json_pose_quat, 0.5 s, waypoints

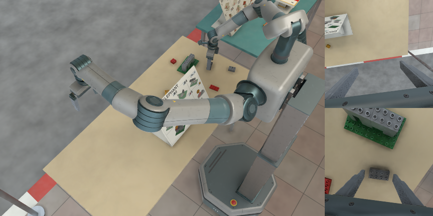R 554 -348 36, 0 0 -100, 35 -94 0, 86. L 645 567 576, 21 0 -98, 0 100 0, 128. Base. Camera -126 924 1658, 37 -40 -84, -78 -63 -4
{"right": {"position": [0.554, -0.348, 0.036], "rotation": [0.001, -0.984, -0.179, 0.000], "gripper": 0.086}, "left": {"position": [0.645, 0.567, 0.576], "rotation": [0.106, 0.001, 0.994, 0.001], "gripper": 0.128}, "base": [0.000, 0.000, 0.000]}

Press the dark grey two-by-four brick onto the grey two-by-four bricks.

{"right": {"position": [0.553, -0.349, 0.020], "gripper": 0.046}, "left": {"position": [0.645, 0.566, 0.576]}}
